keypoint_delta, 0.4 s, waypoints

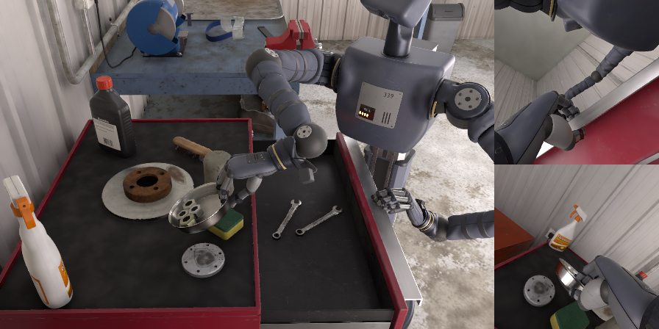R -39 623 737, -39 92 -5, -91 -40 -9, 0, tips 17 41 123, 20 55 125, 4 51 126, -13 53 122, -27 61 109. L 367 805 951, -100 5 -2, 5 100 -1, 14, tips 16 -33 123, 21 -61 125, 4 -62 124, -13 -62 121, -28 -60 109. Camera 877, 0 58 82, 100 0 0

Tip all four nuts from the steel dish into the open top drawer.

R592493521524506507523510512t498533482i499477488m500492495r501495498l500497499 L502497500500491502500519501t504464482i499521491m500510496r500505498l501503499
